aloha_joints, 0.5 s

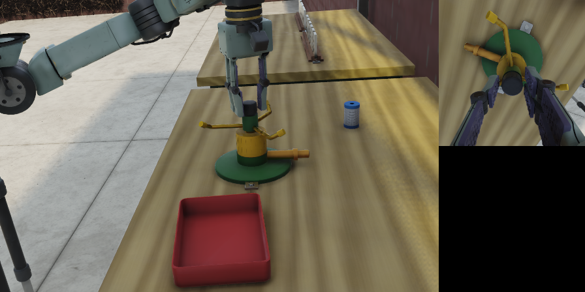R joints 2 107 76 75 76 108 13, 655 -376 134, 0 0 -100, -100 6 0, 36. Torso joints 547. Base. Camera 339 -1166 431, 28 87 -41, 94 -34 -8
[0.031, 1.876, 1.324, 1.302, 1.331, 1.877, 0.221, 0.30, 0.547, 0.000, 0.000, 0.000]

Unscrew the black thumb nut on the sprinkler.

[0.029, 1.885, 1.336, 1.299, 1.317, 1.868, 1.323, 0.30, 0.547, 0.000, 0.000, 0.000]
